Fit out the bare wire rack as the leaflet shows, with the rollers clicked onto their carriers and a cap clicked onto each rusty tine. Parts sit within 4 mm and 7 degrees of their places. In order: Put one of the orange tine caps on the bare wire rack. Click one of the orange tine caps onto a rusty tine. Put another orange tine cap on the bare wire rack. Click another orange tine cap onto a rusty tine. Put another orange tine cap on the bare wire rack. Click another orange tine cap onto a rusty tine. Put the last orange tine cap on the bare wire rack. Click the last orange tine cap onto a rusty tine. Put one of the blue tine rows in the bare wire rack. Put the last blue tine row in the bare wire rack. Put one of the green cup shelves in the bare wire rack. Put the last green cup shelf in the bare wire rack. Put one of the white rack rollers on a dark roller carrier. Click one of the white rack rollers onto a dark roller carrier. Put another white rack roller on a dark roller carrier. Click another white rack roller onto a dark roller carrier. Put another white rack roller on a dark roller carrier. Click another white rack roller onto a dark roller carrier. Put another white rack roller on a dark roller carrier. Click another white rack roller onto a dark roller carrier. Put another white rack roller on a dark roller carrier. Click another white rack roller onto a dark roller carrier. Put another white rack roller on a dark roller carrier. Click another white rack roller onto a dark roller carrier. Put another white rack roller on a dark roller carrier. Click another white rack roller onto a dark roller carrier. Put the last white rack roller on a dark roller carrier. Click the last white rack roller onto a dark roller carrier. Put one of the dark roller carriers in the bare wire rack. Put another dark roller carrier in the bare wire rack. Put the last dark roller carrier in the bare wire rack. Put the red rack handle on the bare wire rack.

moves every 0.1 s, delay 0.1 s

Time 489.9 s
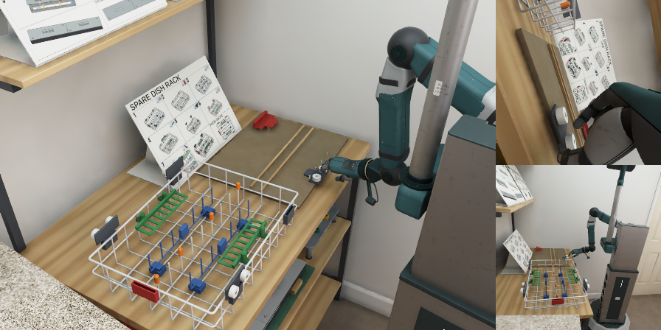C537 R563741564481576562414456527021t515522624i515572625m506544574e593624532

R496502507499505519500
R497503508498505518500
R497503507499504516500
R498502505500502510500
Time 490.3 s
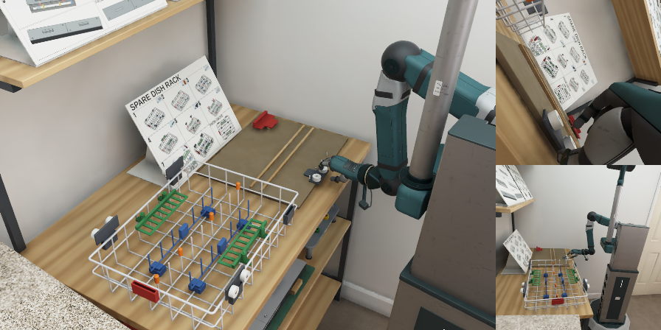C537 R561742567467571563431437534021t515522624i515572625m506544574e592634536

R499500501500501504500
R500499500500500501500
hold
hold
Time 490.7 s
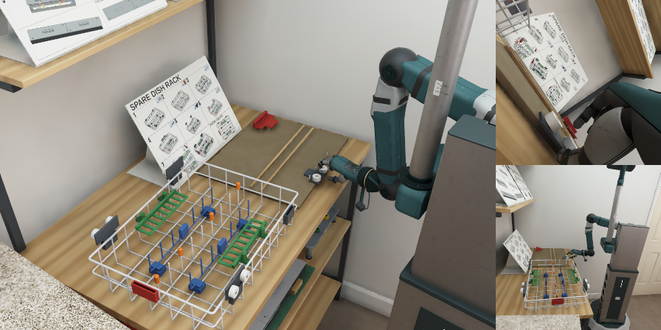C537 R560742568461567563437431536021t515522624i515572625m506544574e592638537

hold
hold
R500501500
hold
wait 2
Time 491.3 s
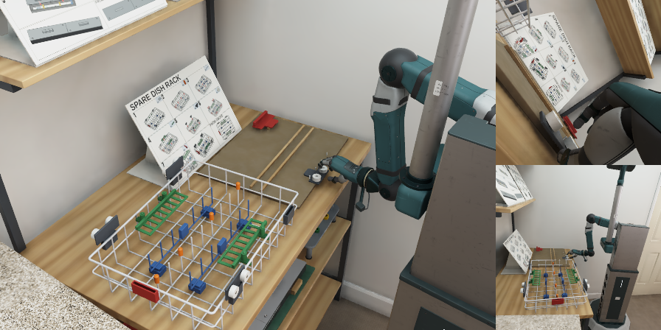C537 R560743568461567563437431536021t515522624i515572625m506544574e592638537

R501499500t500505500i500494500
Rt500502500i500497500
Rt501511498i501489498m500500498
R500500500t500504500i500494500m500500501
Ri500496500m500500501
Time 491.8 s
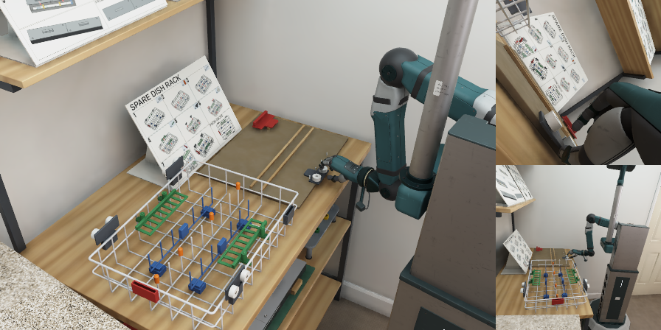C537 R560742568461567563437431536010t515529624i516564625m507544573e592638537

Rt500501501i500499501
Rt500503500
Rt500507498i501492498m500500499
R500501500t501518494i503481493m500500497
R499505500t500503499i500496499m499500500
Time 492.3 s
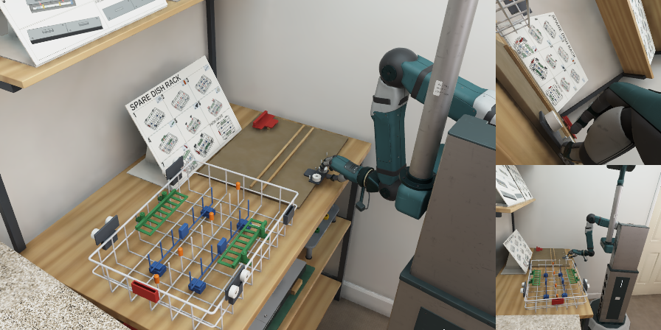C537 R560743568461567563437431536005t515532624i516560625m507544574e592638537

R499509501t501507498i501495498m500500498
R498510502t499493503i498510503m500500502
R497509502
R495506502
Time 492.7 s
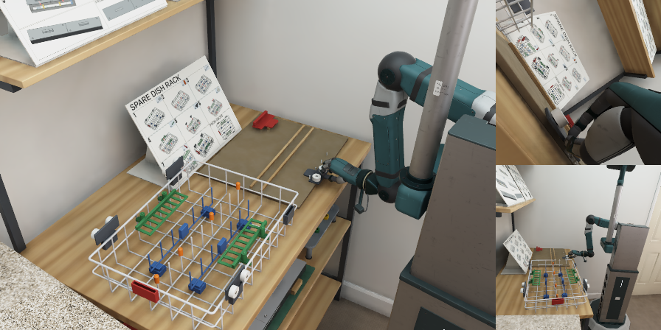C537 R559746569461567563437431536000t516539622i517553623m506544573e591641537

R495502502
R497500502501500501500
R497499502t502497501
R498498501501500502500
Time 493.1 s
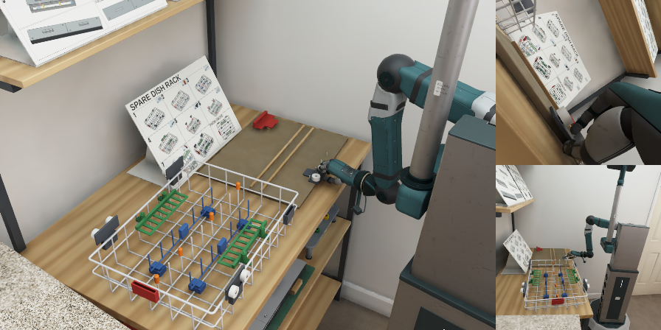C537 R558747569461567563438430535003t514534624i515561625m506544575e591642537

R498497501501500502500t502498500
R499498501502500502500t503499500
R499497501502500502500
R500497500501500503500t503502500
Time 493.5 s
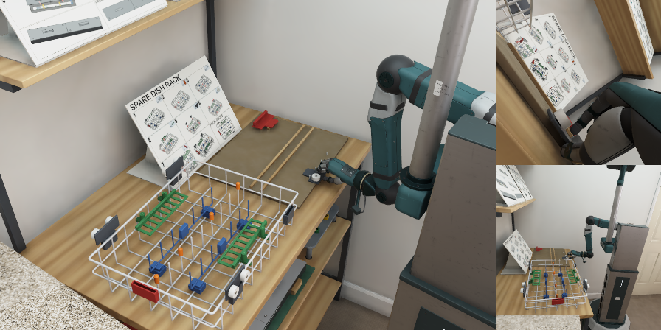C537 R558746569459565564439428534008t514529625i515561625m506544575e591643537

R500496500501500503500t502503499
R500497501502500502500t502505499
R499497501502500502500t501505499
R499497501502500503500t501506499
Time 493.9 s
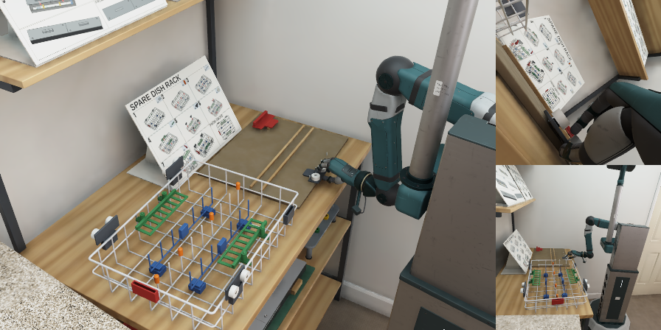C537 R558744569457562565441426533008t516529625i515561625m506544575e591644537

R499497501
R500497500501500502500t501505499
R501497500501500502500t500503500
R501498500501500503500t499501500
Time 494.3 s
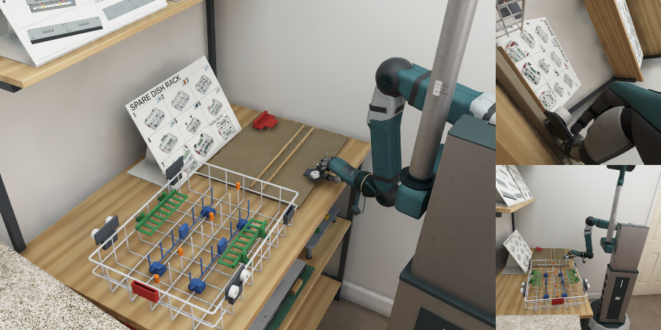C537 R557743570455560567444423531003t516534624i515561625m506544575e591645537

R500498500502500503500t499498500
R499498500t499498500
R499498500501500502500
R497499502
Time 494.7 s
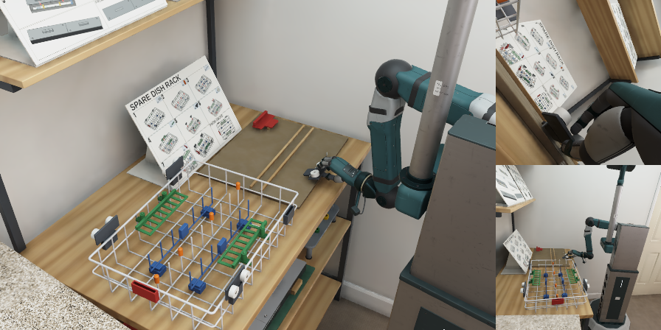C537 R557742570453557568446421530004t516533624i515561625m506544575e591646538

R495500503
R493499504
R494497503
R497497501500500500500t499500500
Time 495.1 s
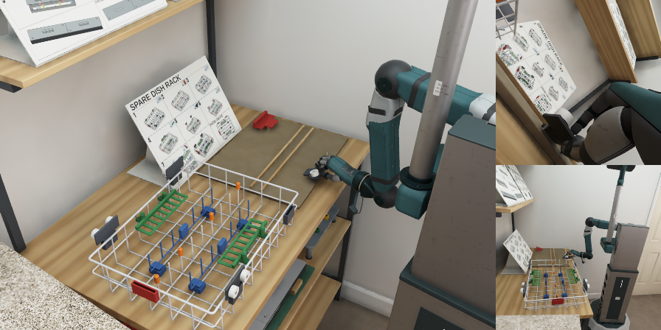C537 R555742571452556568448420529005t515532624i515561625m506544575e590646537

hold
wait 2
Rt500502500i500498500
Rt501506498i501494498m500500498
Rt502511497i502490497m500500497
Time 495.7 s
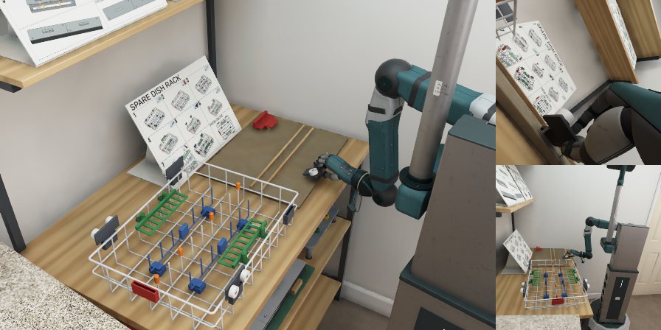C537 R555741571452556568447420529005t515532624i515561625m506544575e590645537

R500500500t501512496i502489496m500500497
Rm500500497
Rm500500497
Rm500500497
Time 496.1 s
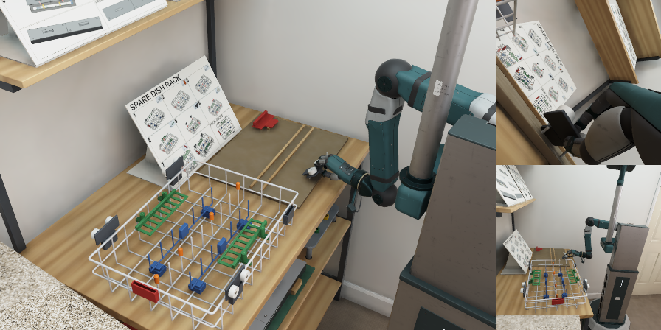C537 R555741571452556568447420529000t516539623i517554623m506544571e590646537

Rm500500497
Rm500500497
Rm500500497
hold
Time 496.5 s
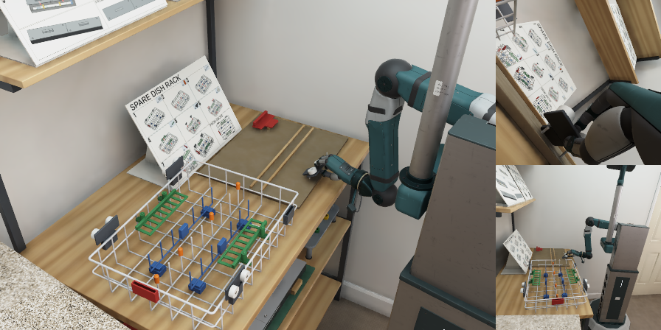C537 R555741571452556568447420529000t516539623i517554623m507544567e590646537

R500495500m500500497
R500485500
R500478500
R500475500t501507498m500501499
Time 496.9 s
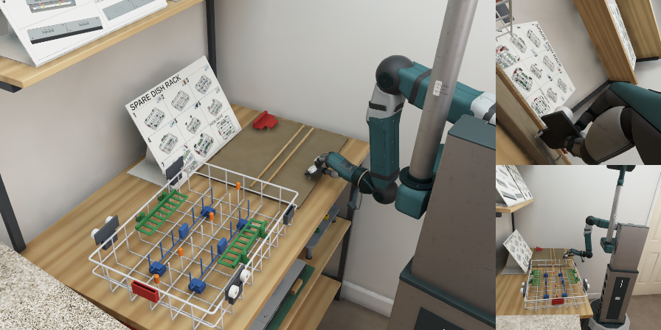C537 R554738571452556568447420529000t515539622i517554623m507544564e591643537

R500481500
R500490500
hold
hold
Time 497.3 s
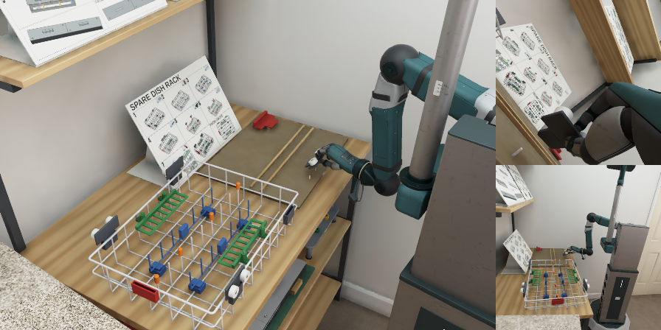C537 R555731571452556568447420529000t515539623i517554623m507545563e592635536

hold
R503496501491501501500
R506492502482502502500
R509489502475504503500
R510488502472506504500
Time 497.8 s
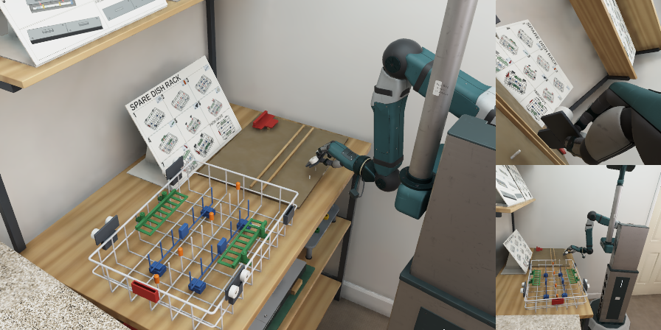C537 R556730572452563561449423539000t515539623i517554623m507545563e594630535

R510488503470507504500
R510489504471509504500
R510489504471510503500
R510489503472511503500
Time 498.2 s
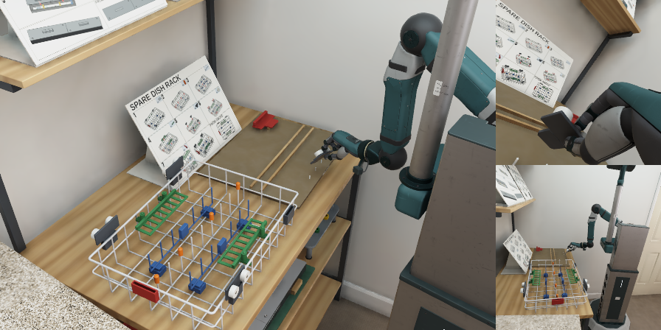C537 R559727572452580536459443571000t515539623i517554623m507545563e601613532

R510489503472513503500
R510490503473514503500
R510490503474515503500
R510490503474516502500
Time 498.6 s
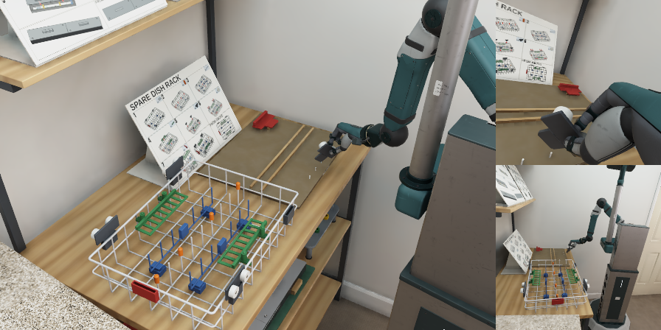C537 R563723572452587511476475594000t515539623i517554624m507545563e609599526

R510491502475517501500
R510491502475518501500
R511491502476519500500
R511491502477520499500
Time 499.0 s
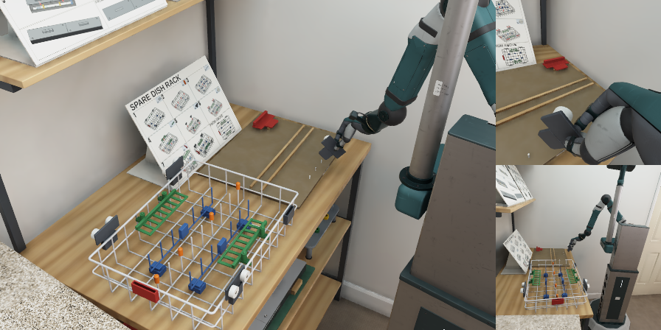C537 R566719572449586491500510600000t515539623i517554624m507545563e616591521

R511491502478520498500t502507498
R510491501478521498500
R510492500479522497500
R510492500480522496500
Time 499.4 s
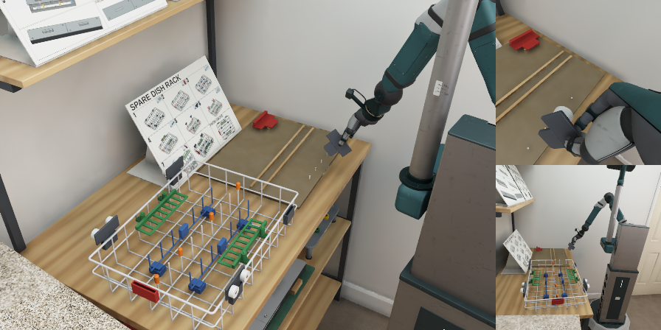C537 R570715572446582480528540587000t516539623i517555624m507545563e620587518

R510491500480523494500
R509491500481523493500
R509491500482523492500
R509491499483523491500
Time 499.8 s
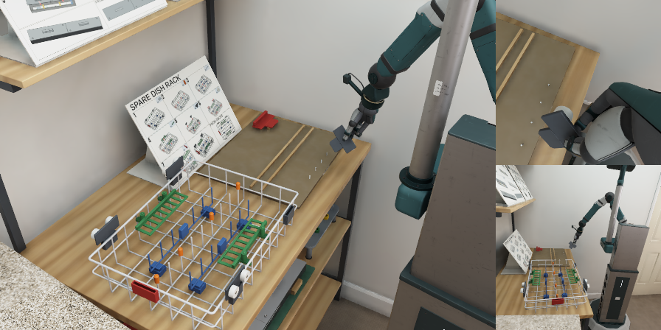C537 R574712571444579476553557563000t516539623i517555624m507545563e622587517

R508491499484523490500
R508491499485522489500
R506492499487519489500
R505494499490515491500
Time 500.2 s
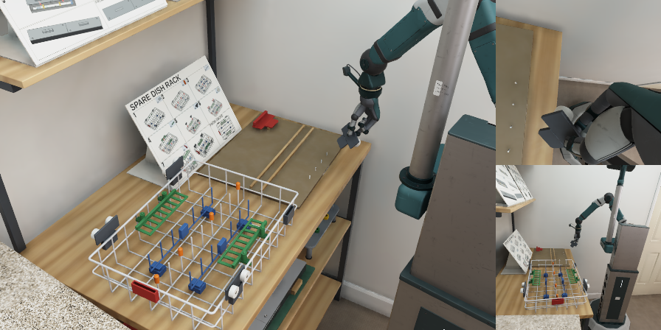C537 R577708571446580475576559527000t516539623i517555624m507545563e621588520

R503497499494508495500
R501499500498503498500
R500500500
hold
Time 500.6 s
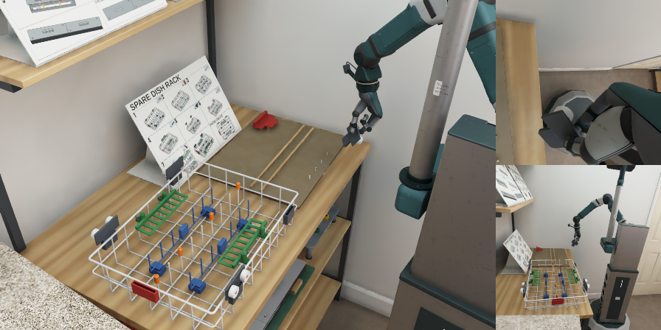C537 R579706571450583475585553506000t516539623i517555624m507545563e619590522

hold
B494500500
B484500501
B472500501
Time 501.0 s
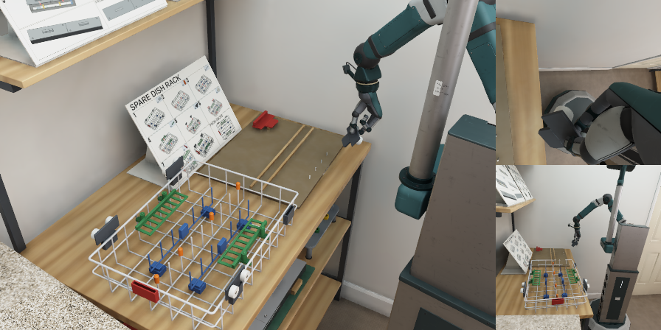C537 R579707570450583475585553505000t516539623i517555624m507545563e619590521

B461500501
B451500501
B443500502
B437500502
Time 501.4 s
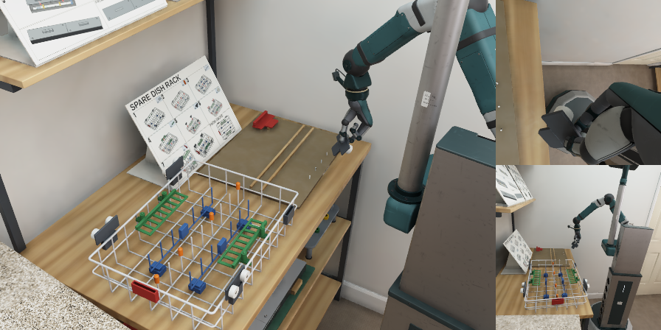C537 R567707556450583475585553506000t516539623i517555624m507545563e610590510

B432500502
B430500502
B430500503
B432500503
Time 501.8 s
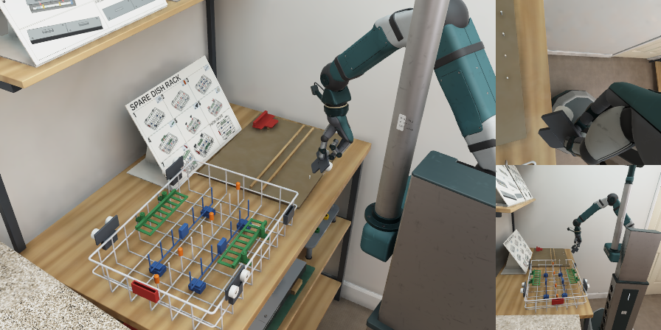C537 R549706534450583475585553506000t516539623i517555624m507545563e592590488

B436500502
B442500502
B449500502
B459500501
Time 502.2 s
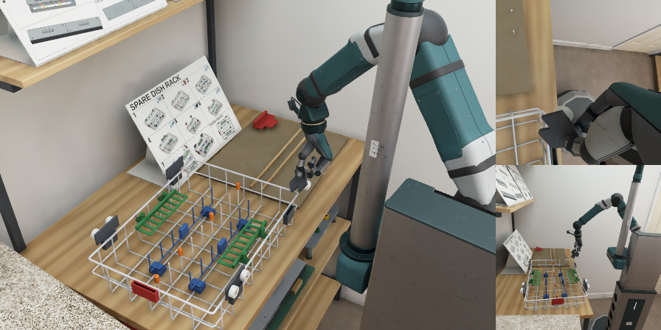C537 R533706514450583474585553507000t516539623i517555624m507545563e576590468

B470500500
B482500500
hold
hold
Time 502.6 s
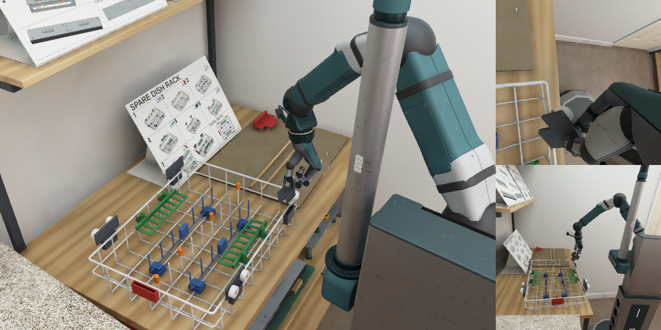C537 R525706505451583474585553507000t516539623i517555624m507545563e567590457

hold
hold
hold
R499500499496507495500
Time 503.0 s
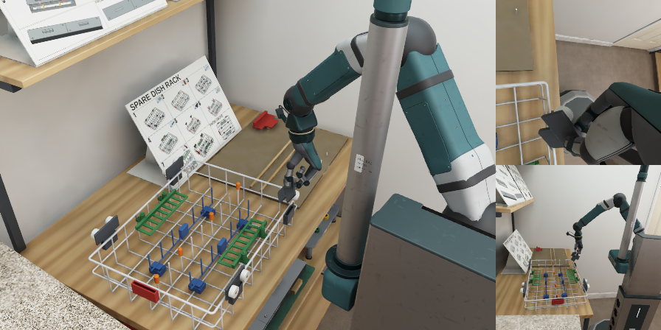C537 R526706505450583474585553507000t516539623i517555624m507545563e567590457

R499500499493513490500
R498499498491518486500
R498499498490519483500
R498499498490520481500
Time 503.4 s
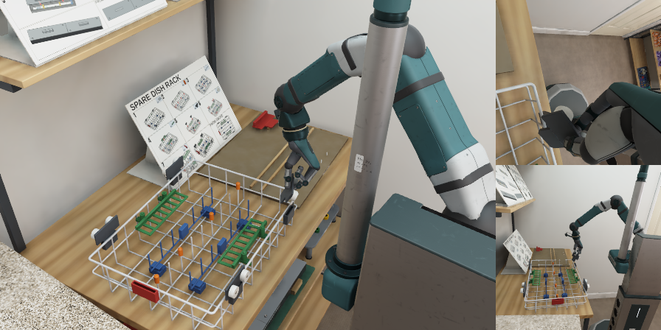C537 R526706505456586475590542489000t516539623i517555624m507545563e564594460

R498500498492519480500
R497500498493518479500
R497501498494516480500
R498508499496512484500
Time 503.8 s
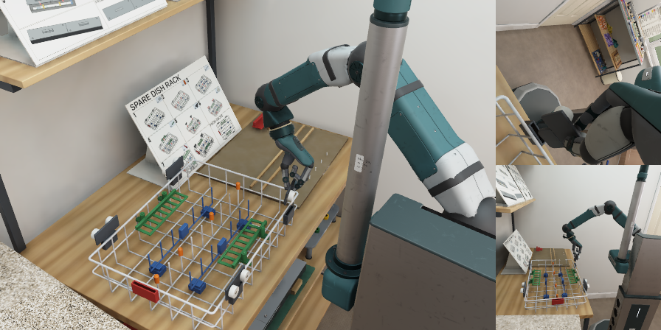C537 R525706504477594473590510458000t516539623i517555624m507545563e557604466

R500515500497507489500
R501512500
R501505500
R500500500500500500500
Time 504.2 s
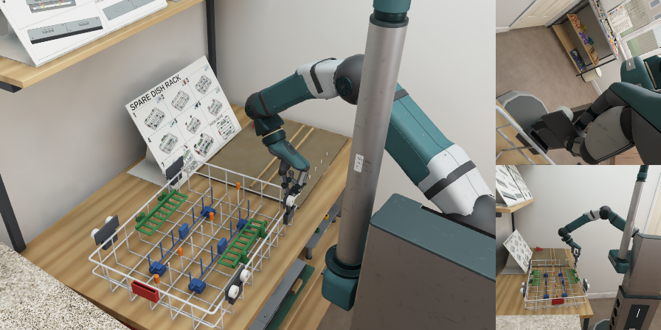C537 R525711503488595471586496450000t516539623i517555624m507545563e552613470

hold
R500500500
R500501500
R500504500
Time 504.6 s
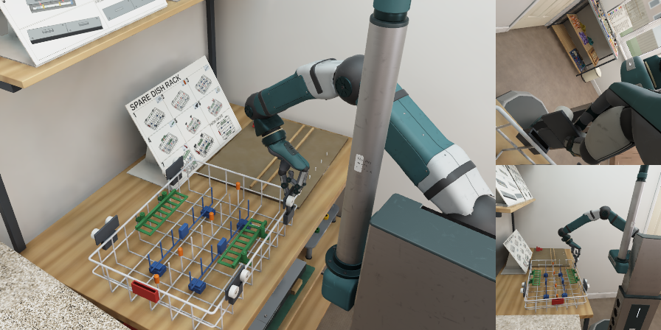C537 R525711503488595471586496450000t516539623i517555624m507545563e552614470

R499508501
R499510501
R500509500
R501507500
